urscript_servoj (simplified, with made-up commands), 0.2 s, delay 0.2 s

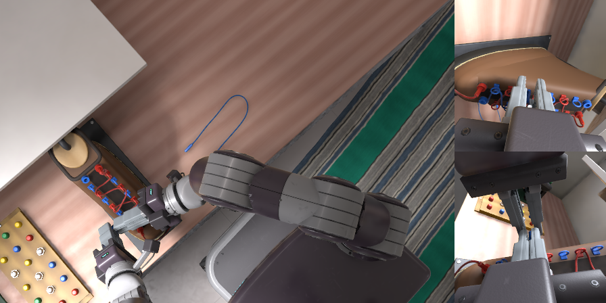R joints -27 43 34 101 -40 -73 -46, 415 161 1018, 37 89 -28, 70 -7 71, 5. L joints 11 2 60 114 -29 -41 101, 422 193 1013, 68 -20 -70, 71 -6 71, 15. Torso joints 805. Base. Camera 258 -5 2266, 8 -9 -99, -73 -69 0
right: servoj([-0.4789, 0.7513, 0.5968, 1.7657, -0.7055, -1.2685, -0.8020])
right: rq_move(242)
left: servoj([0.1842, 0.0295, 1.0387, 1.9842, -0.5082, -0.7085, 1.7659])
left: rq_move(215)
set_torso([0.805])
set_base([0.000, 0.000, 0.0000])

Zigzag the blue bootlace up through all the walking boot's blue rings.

right: servoj([-0.4353, 0.7583, 0.6054, 1.7652, -0.7743, -1.3038, -0.8040])
right: rq_move(255)
left: servoj([0.1104, -0.0067, 1.0618, 1.9917, -0.3689, -0.6991, 1.7098])
left: rq_move(201)
set_base([0.000, 0.000, -0.0001])
